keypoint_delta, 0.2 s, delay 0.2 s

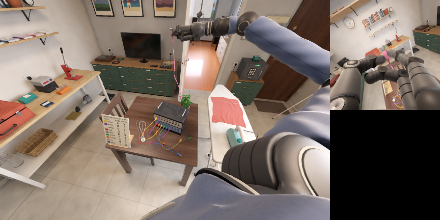R 50 148 790, -92 19 35, 40 50 77, 0, tips 0 -10 167, 15 14 177, -15 -25 119. Base. Camera 1737, 0 69 72, 100 0 0

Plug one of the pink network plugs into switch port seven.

R499500500t500510494i500484493m500500500 B399458491
